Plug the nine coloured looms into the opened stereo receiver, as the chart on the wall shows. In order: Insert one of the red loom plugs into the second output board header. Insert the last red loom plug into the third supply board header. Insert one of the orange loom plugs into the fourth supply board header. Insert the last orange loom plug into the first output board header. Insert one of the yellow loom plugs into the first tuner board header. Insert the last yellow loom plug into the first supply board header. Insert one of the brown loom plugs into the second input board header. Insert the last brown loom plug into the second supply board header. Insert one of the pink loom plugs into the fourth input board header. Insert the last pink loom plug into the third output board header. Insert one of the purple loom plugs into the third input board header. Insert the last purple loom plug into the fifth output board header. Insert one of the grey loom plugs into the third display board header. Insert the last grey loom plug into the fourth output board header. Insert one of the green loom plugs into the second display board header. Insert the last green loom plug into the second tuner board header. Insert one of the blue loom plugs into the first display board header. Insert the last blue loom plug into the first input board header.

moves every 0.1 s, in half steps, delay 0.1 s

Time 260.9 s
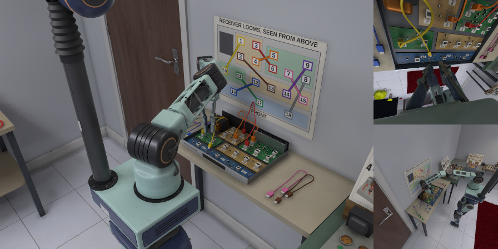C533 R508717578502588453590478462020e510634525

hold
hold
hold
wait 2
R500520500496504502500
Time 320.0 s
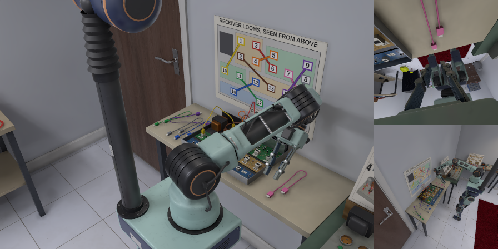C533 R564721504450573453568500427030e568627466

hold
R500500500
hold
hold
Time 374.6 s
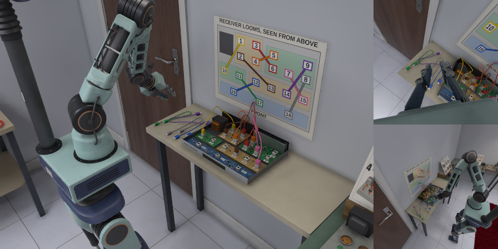C533 R465692611536570561589455499028e456569522

R511502513478470489500
R512502511480472490500
R512502511480472490500
R512502511480472490500
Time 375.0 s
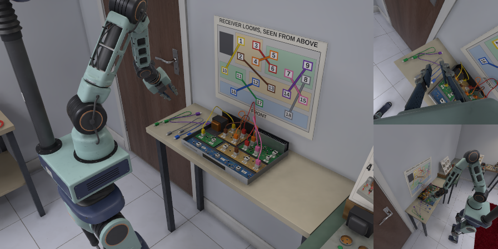C533 R467692614529577557583450525028e450567523

R513502512478472489500
R512504511478472489500
R507502510483476490500
R507502508486480492500
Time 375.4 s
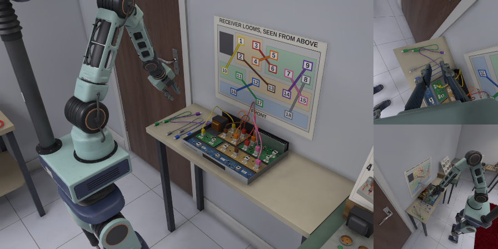C533 R470693617524583551571449550028e440564530

R510502507486482492500
R511500513484478491500
R511500513483474490500
R516500509479474487500
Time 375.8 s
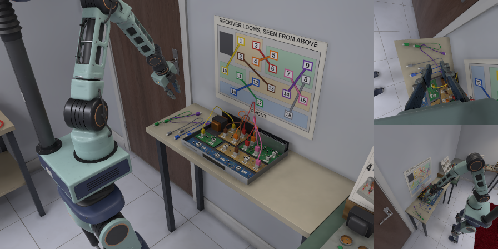C533 R471693619521586546560451564028e425565540

R516502509479472487500
R513502512479472487500
R515502511479474487500
R513502512479472487500
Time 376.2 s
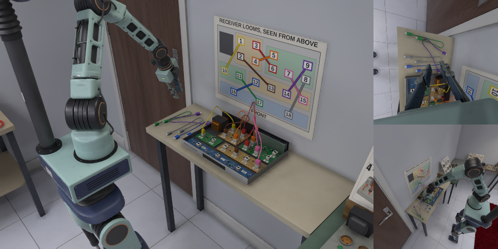C533 R475693621520591536538459583028e417569548

R512502511481472489500
R513502512481472489500e481526533
R515502511480472490500e473532537
R511502513478472489500e473534537
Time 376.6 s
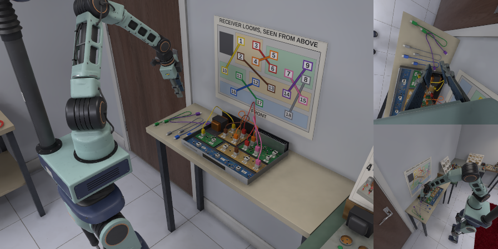C533 R477693624521594526516470594028e413574555

R511502513481472489500e476532532
R512502514481472489500
R515504513479472487500
R517514520482474484500e484540533
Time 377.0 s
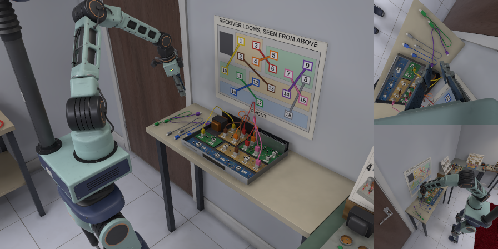C533 R480693627524596517493485599028e409581562

R519524529485476479500e472552539
R522542538490480473500e463568545
R526556549495486469500e451588551
R528568557501492464500e445606552
